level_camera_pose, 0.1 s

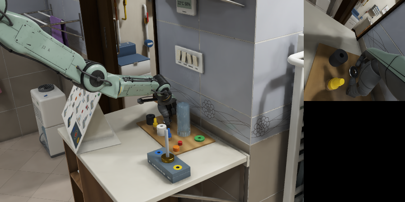R 28 746 1486, 17 98 -2, 10 0 100, 28, tips 22 23 129, 22 89 130, 8 52 89, -13 48 79. Base. Camera 753, -3 39 92, 100 7 0
R507686621517598498510500600028t500500500i500500500m500500500r500500500 B500500500

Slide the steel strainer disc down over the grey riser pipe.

R507688621517598498510500600029t500499500
